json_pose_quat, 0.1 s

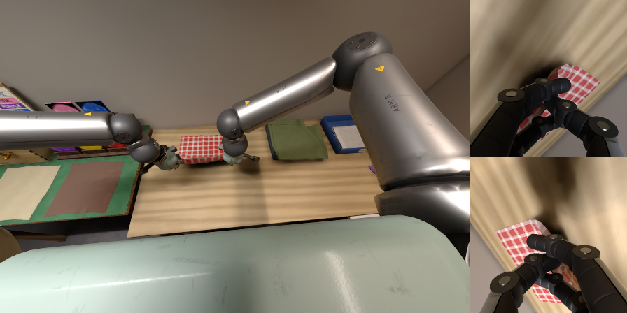R 486 -30 894, 39 -1 -92, -86 34 -37, 0, tips 0 5 140, 23 -12 140, 0 16 152, -23 -13 140. L 484 226 896, 39 0 -92, 79 52 33, 0, tips 0 4 142, 23 13 140, 0 -9 149, -23 11 140. Base. Head -5 58. Camera 124 -4 1478, 52 -5 -85, -9 -100 0
{"right": {"position": [0.486, -0.030, 0.894], "rotation": [0.160, -0.561, 0.804, -0.119], "gripper": 0.000, "thumb": [0.000, 0.005, 0.140], "index": [0.023, -0.012, 0.140], "middle": [0.000, 0.016, 0.152], "ring": [-0.023, -0.013, 0.140]}, "left": {"position": [0.484, 0.226, 0.896], "rotation": [0.173, 0.482, 0.854, 0.097], "gripper": 0.000, "thumb": [0.000, 0.004, 0.142], "index": [0.023, 0.013, 0.140], "middle": [0.000, -0.009, 0.149], "ring": [-0.023, 0.011, 0.140]}, "base": [0.000, 0.000, 0.000], "head": [-0.086, 1.014]}

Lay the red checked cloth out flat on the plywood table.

{"right": {"position": [0.462, -0.030, 0.871], "rotation": [0.148, -0.558, 0.809, -0.105], "thumb": [0.000, 0.018, 0.131], "index": [0.023, -0.013, 0.140], "middle": [0.000, -0.015, 0.138]}, "left": {"position": [0.461, 0.226, 0.874], "rotation": [0.158, 0.479, 0.859, 0.086], "thumb": [0.000, -0.014, 0.131], "index": [0.023, 0.013, 0.139], "middle": [0.000, 0.014, 0.139]}}
